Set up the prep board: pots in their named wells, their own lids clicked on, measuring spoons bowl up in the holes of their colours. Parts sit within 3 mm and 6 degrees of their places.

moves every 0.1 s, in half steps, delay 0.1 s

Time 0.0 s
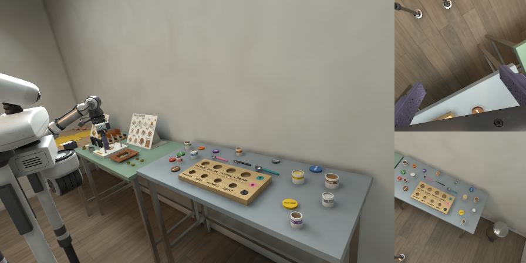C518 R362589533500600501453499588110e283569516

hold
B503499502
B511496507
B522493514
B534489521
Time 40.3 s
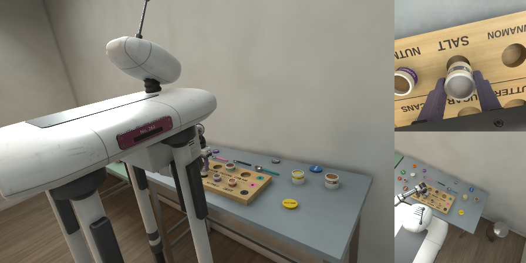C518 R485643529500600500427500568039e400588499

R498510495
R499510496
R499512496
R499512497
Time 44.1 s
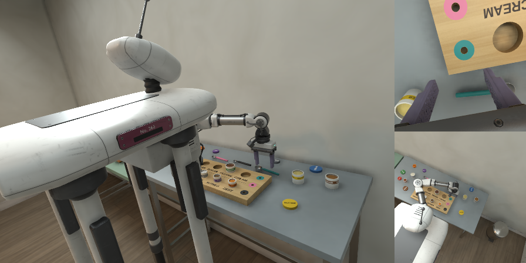C518 R567638504499600500427499568068e483576534

R611508468
R607512468
R600514470e596510469
R581516476e577506470
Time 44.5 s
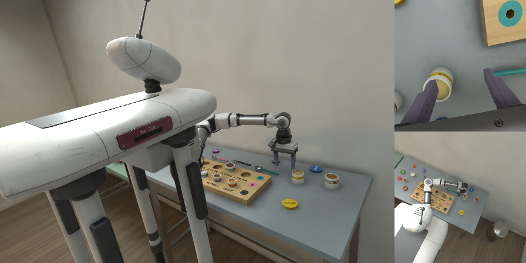C518 R587640498499600500427499568068e500578531

R559514483
R535512491
R518510496
R506508500
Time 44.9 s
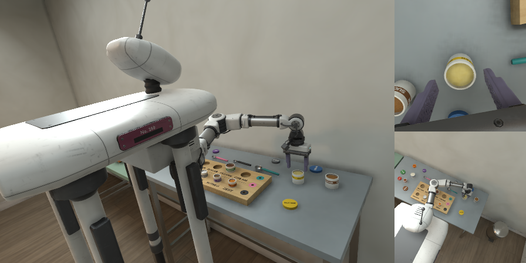C518 R598642495499600500427499568068e513580526

hold
hold
hold
R499516502
R501534504
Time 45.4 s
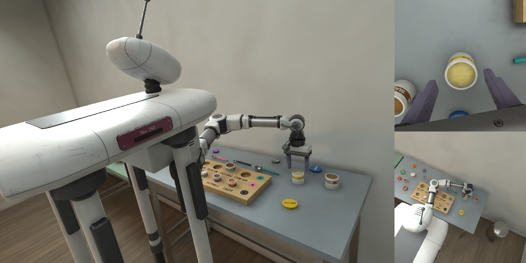C518 R598643495500600500427500568068e513581526

R501546504
R501544503
R500532500
R498520499500500500472
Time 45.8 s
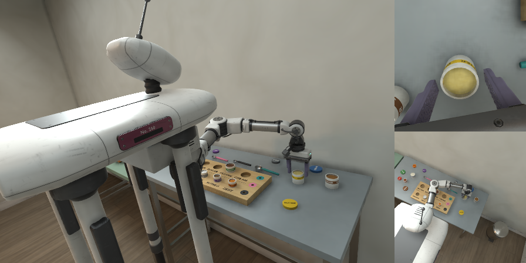C518 R598651496500600500427500568068e513585526

R500510500
hold
R500502500
hold
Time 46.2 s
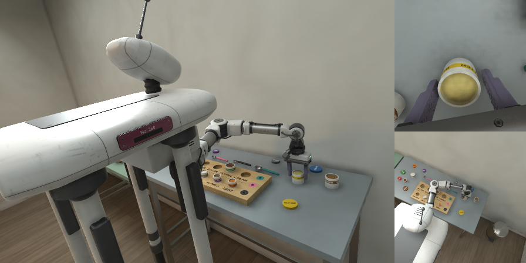C518 R598654496500600500427500568051e514587526

hold
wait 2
R497478501e496480501
R492452504
R475424516
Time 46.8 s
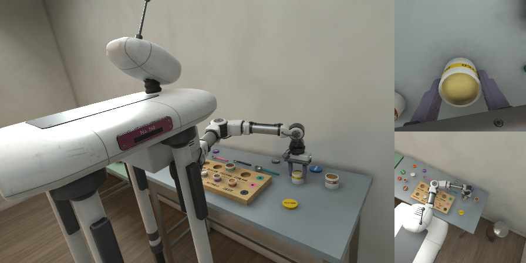C518 R598653496500600500427500568051e513586526

R451416529
R427426548e420458527
R411448557e404470529
R404470565e394482528
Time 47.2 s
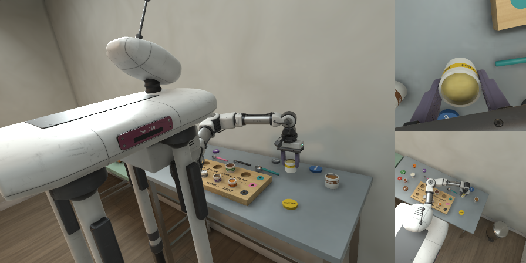C518 R589638501500600500427500568051e503578530

R400484566e387490523
R399492568e388496517
R397494567e388502511
R397494567e386504504
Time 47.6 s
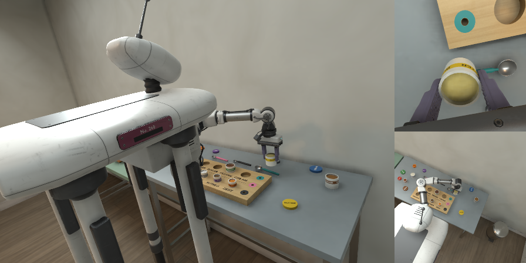C518 R569633514500600500427500568051e481575534

R399494568e384502497
R400494566e393500489
R400494566e395504484
R400494566e397506478
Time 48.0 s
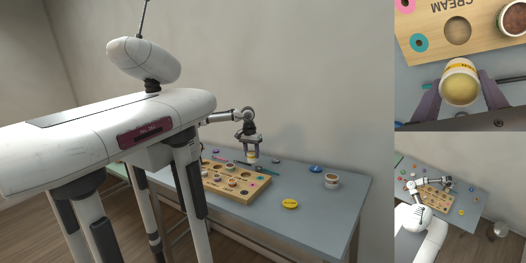C518 R548632527500600500427500568051e458576533

R399494568e401506473
R399494568500500500500e407506469
R399494568e415504465
R400494566
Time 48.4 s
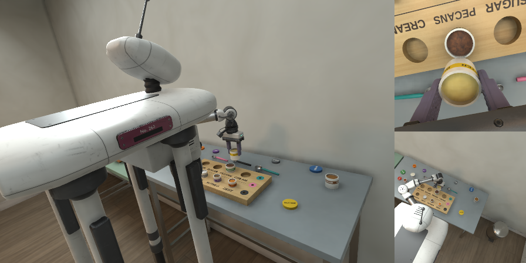C518 R528631540500600500427500568051e438577528

R400492566
R399496568e433506461
R401502568502500501500e440504461
R405518564e448516466
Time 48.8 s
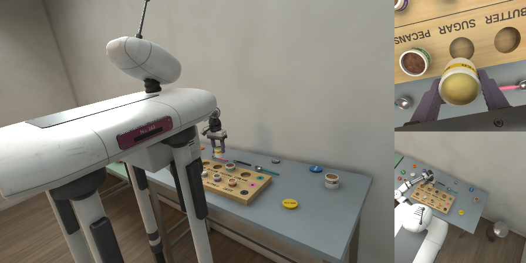C518 R504630555500600500427500568051e421579518

R416534557e455526471
R438548542e471528481
R463552527e484524490
R485540512
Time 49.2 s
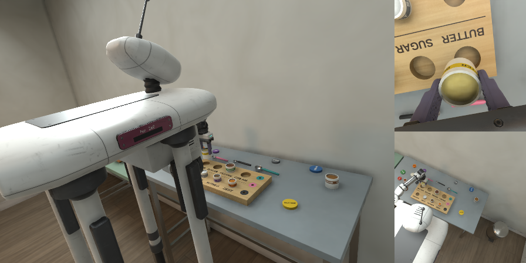C518 R489637565500600500427500568051e414585514

R494526504
R500512500
hold
hold
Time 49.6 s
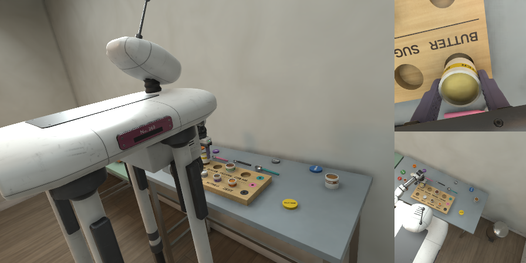C518 R488642566500600500427499568051e414586514

R500498500
hold
R498500499
R499506497
R497510497
R497512497
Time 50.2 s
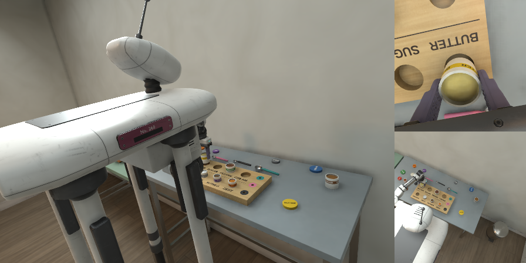C518 R488643565500600500427499568051e414587514

R496510499
R498510499
R500510500
R500512500
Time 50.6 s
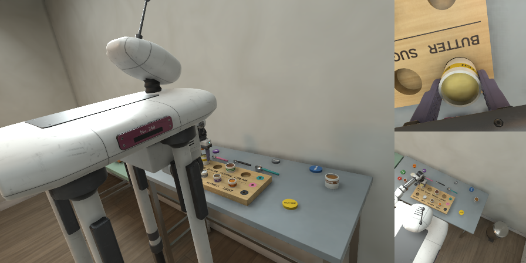C518 R487646565500600500427499568051e413588513

R500512500
R500512500
R500512500
R500512500
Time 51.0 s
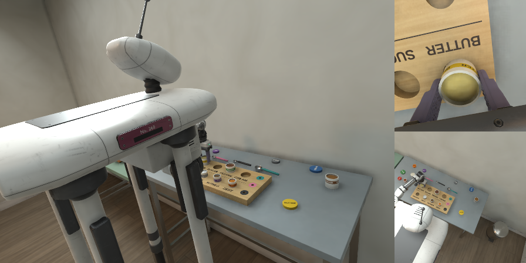C518 R487648565500600500427499568051e413590513

R500508500
R500504500
hold
hold
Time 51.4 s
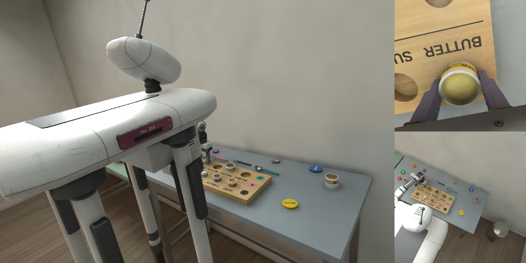C518 R487650565500600500427499568051e413591513

R500500500500500500517
hold
hold
hold
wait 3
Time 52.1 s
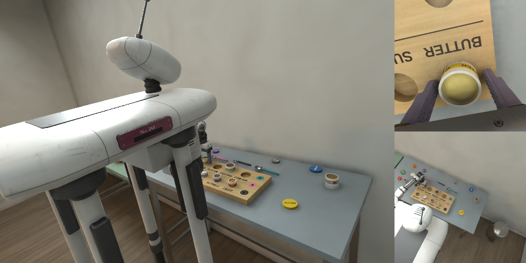C518 R487650565500600500427499568068e413591513

hold
R500478500
R495456502500500500488e499474497
R482428515e498458495
R465420528e491456488
R443434545
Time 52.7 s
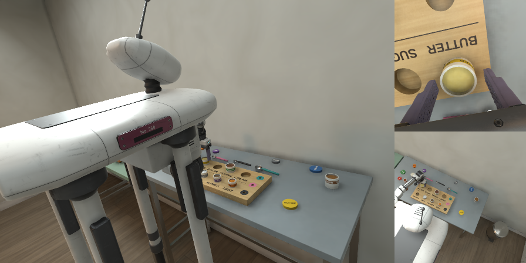C518 R486642566499600501427499568067e413586513

R425462560
R414492569501500498500e487504489
R411512570e490508492
R412526568e496512499
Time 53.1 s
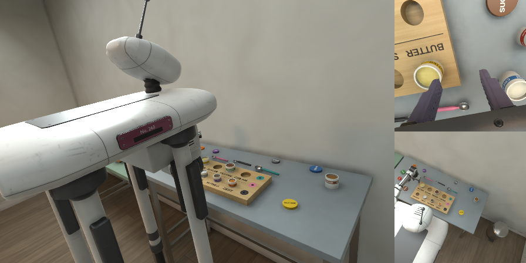C518 R472633577500600500427500568056e411583511

R414530569e501514503
R419532566e507516509
R424532562e509516510
R440530549
